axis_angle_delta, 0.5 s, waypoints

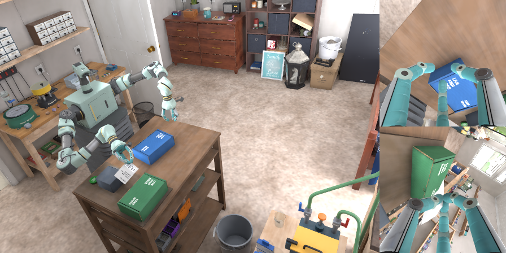R 611 -271 1005, 87 -26 -42, 40 -12 91, 0, tips 0 -7 146, 8 4 146, -3 5 145. L 580 171 1002, 0 0 -100, 99 -12 0, 36, tips 0 26 147, 22 -13 146, -23 -13 147. Base. Camera 1632 -947 2053, -51 62 -60, 83 55 -13

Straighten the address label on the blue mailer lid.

right position: -0.2 0.0 0.1; rotation: -0.12 -0.91 0.41 0.1; thumb: 0.0 0.9 -0.4; index: -1.1 -0.5 -0.6; middle: 0.8 -0.7 -0.6
left position: -0.1 0.0 0.1; rotation: 0.03 -0.92 -0.38 0.2; gripper: 3.6; thumb: 0.0 0.0 0.0; index: 0.0 0.0 0.0; middle: 0.0 0.0 -0.1
base: 0.0 0.0 0.0
